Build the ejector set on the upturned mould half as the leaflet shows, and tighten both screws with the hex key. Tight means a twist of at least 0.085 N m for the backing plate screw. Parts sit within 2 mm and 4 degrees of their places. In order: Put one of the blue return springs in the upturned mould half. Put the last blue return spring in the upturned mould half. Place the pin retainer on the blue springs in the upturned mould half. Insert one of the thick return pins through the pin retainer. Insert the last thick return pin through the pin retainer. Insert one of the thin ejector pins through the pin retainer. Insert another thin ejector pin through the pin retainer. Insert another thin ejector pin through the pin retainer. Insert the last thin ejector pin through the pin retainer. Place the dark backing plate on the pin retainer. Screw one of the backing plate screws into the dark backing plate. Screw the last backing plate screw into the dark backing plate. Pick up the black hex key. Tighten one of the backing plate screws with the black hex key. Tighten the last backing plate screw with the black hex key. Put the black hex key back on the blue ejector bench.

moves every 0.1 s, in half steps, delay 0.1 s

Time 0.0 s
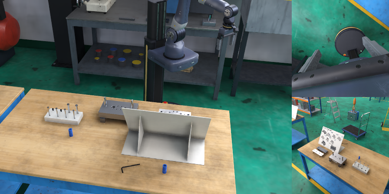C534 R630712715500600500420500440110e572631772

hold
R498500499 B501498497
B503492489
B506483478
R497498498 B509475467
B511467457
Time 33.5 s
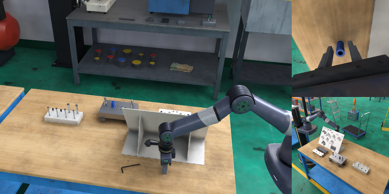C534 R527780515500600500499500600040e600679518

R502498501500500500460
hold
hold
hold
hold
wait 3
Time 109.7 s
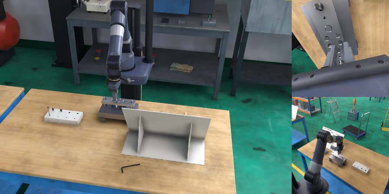C534 R461750620500600500483500402020e464645689

R416476494
R397492495
R391498494
R390500495
R388500494
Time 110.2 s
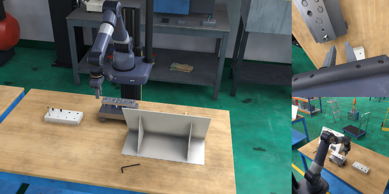C534 R433746618501600500483500402025e452646689

R388500494
R388498494
R391498494
R389500493
R388500494501500503504
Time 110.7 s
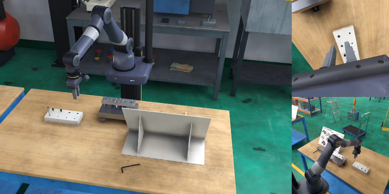C534 R402746615501600500482500402025e437654685

R388498494
R393500495
R397504495
R404508494
R429520496
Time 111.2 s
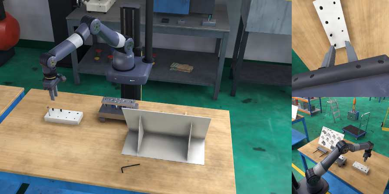C534 R372747614500600500483500402029e421669680

R460532498500500500503
R479536500
R493536501499500502496
R499522502
hold
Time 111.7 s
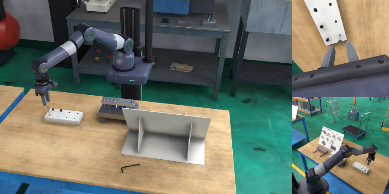C534 R366756613500600500483500402027e417676678

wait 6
R503498502
hold
hold
hold
R501514503
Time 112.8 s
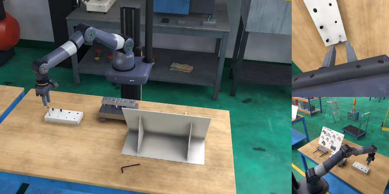C534 R366756613500600500483500402027e417676678

R501530503498498499500
R502534501
R502526501
R502514501
R501504503
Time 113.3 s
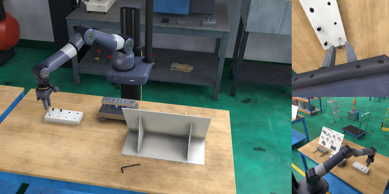C534 R367763613500600500483500401027e416679677

hold
R501498503500500500473
hold
hold
hold
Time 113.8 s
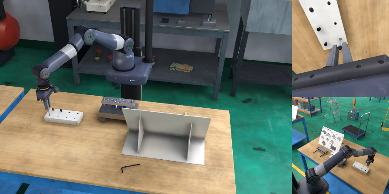C534 R367763613500600500483500401010e416679677

hold
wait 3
R502478501
R502456501
R501436503
R501424503
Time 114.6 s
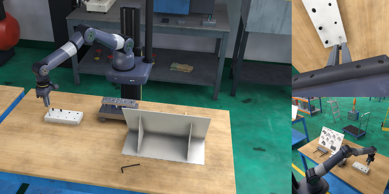C534 R367757613500600500483500401010e417677677

R501406503
R503398502
R519408504
R540428506
R566452510
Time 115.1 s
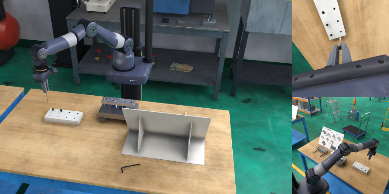C534 R369733614500600500483500401010e420670680

R588474515
R605490518
R611496519
R611498519
R607498519
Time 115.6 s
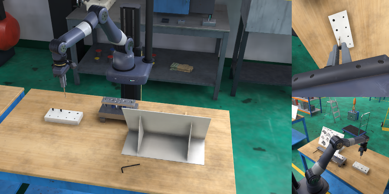C534 R398728618500600500483499401010e438650690

R610498516
R610496516
R611498519
R609498518
R610498516
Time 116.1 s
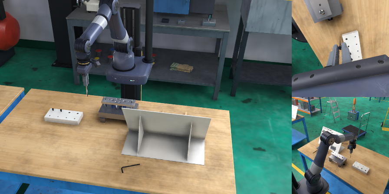C534 R429728622500600499483499401010e453641698

R606498516
R609498518
R607498519
R592502515
R576508511
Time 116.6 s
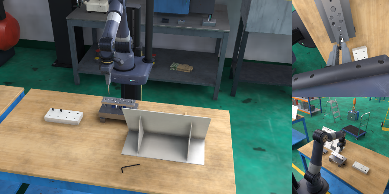C534 R457729626500600499483499401010e464637704

R546518508
R520524505
R505518503
hold
hold
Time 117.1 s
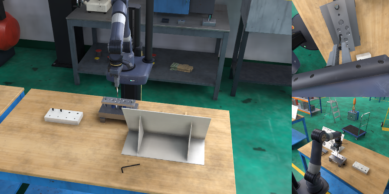C534 R464733627500600500483500401010e466637703

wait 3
R497498501
hold
R497500501
hold
hold
R499510502
R501522503
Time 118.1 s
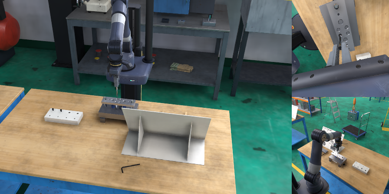C534 R464734627500600500483500401010e465637703

R501524503
R499522502
R499524502
R499530502
R499538502
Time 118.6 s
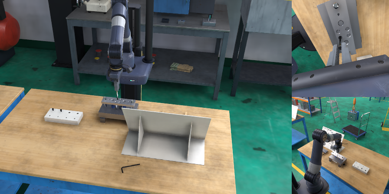C534 R464741627500600500483500401010e465639699

R499542502
R499544502
R499540502
R499538502
R499532502
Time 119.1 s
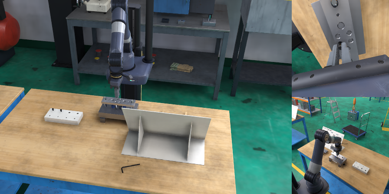C534 R464753627500600500483500401010e465642693

R499518502
hold
hold
R499500502500500500514
R499500502500500500510
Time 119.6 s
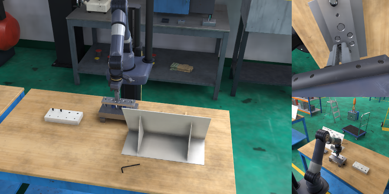C534 R464756627500600500483500401011e465643692

hold
hold
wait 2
R499478502
R505460498500500500506
R533462491
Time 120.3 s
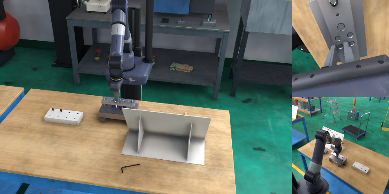C534 R464754627500600500483500401020e465642693

R563478483500500500514
R587492476
R599500471500500500509
R603502468
R605504469500500500509
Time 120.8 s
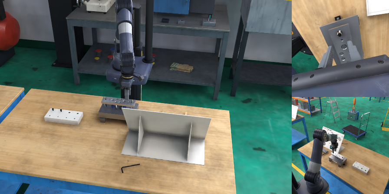C534 R485749621500600500483500401043e476645690

R604504471
R605504469500500500509
R605502469
R605502469499500497508
R599504471
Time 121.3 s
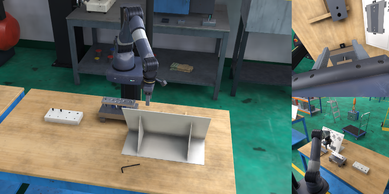C534 R512750612499600500483500401060e487652683

R596506472498500499508
R588518474
R572532479
R549550486
R530558492
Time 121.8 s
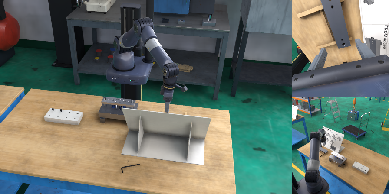C534 R539756604499600500483500401076e502669674

R514554496
R504544500
R499524502
hold
hold
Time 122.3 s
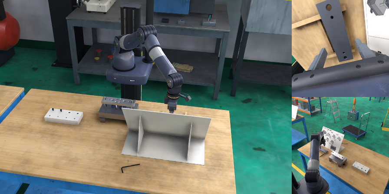C534 R541768603500600500483500401076e504674671

hold
R506516501
R511534501
R512542502
R508540502501500498500
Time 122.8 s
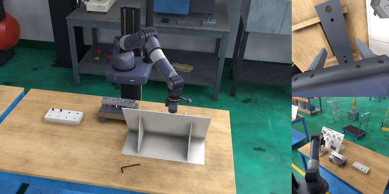C534 R543773603500600500483500401076e506677670

R503536502
R499530502
R499516502
hold
hold
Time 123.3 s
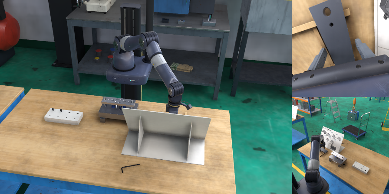C534 R544781603500600500483500401076e507682668

R499496502500500500460
R499498502500500500460
R499498502500500500460
R498498503500500500460
R497498501500500500460
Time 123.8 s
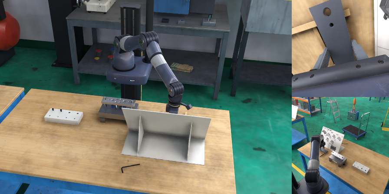C534 R544781603500600501483501401056e507682668

R497498501500500500490
R497498501500500500490
R497498501500500500490
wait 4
R497482501
R497464501
R500436500
R501410503
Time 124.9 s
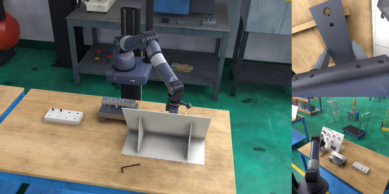C534 R544775603500600501483501401056e506679669

R499396502
R495394502
R481406501
R468420505
R450438506
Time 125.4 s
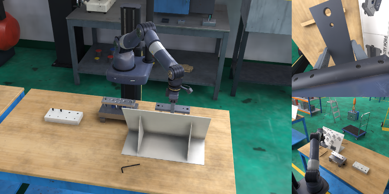C534 R540751604500600501483501401056e502668675

R436452508
R419470509
R407482510
R399490512
R395492512
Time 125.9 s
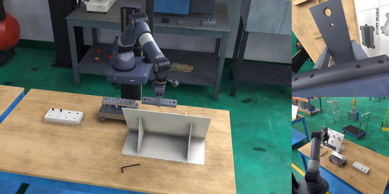C534 R518746605500600501483501401056e489657679

R397494511
R397494511
R395492512
R397492511
R395494512
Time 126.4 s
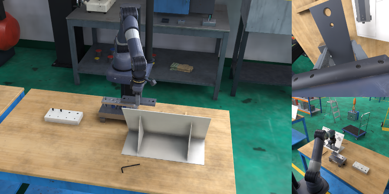C534 R492746608500600501483501401056e479651682

R397492511
R405492510500502500500
R409494511
R431494509
R453492506
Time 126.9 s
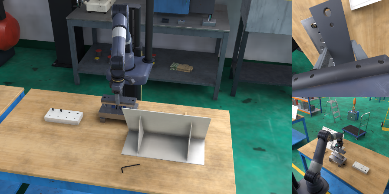C534 R464747610501600501483501402056e465648684

R476492505
R494492503
hold
hold
R506492517499500502500
R513494537
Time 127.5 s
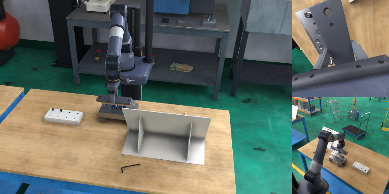C534 R461747610500600501483501402056e464648685

R519492552
R520494555499500502500
R514498540
R508504523
R503508511
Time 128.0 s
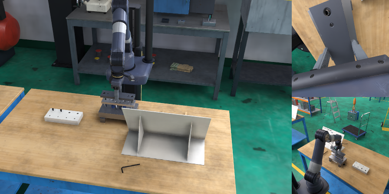C534 R466748622499600500483500402056e467643693

R501510507
R498510503
R499510502
R499510502
R499512502
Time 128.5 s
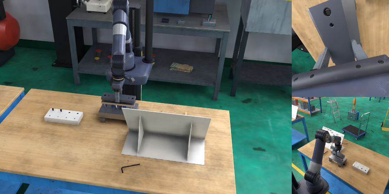C534 R466752623499600500483500401056e467644691

R499504502
hold
hold
R499498502499500502514
R499498502499500502512
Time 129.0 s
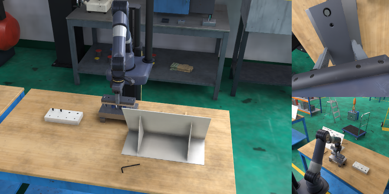C534 R466755623499600500483500401056e467645689

R500498504500500500500
hold
hold
R499500502
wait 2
R499478502
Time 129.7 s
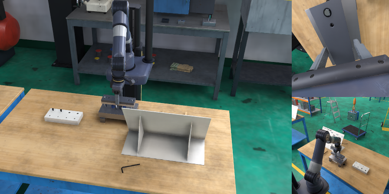C534 R466755623498600500483499401068e467645690

R495460502500500500496
R471454502500496500500
R442462502500490500495
R414478502501484498500
R398494502501482498494
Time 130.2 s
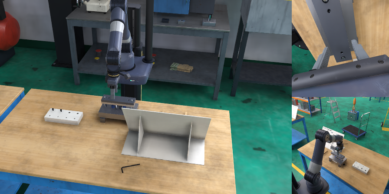C534 R458746623498600500488499401059e464642694

R393500502500482500500
R391498503500480500494
R391498503500480500500
R391500503500482500494
R391500503500482500500
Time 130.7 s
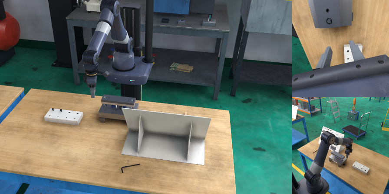C534 R425746623500600500508500400041e449645692

R392500501500480500494
R392498501499480502500
R395500503499482502494
R398506502500482500500
R409516502500484500497
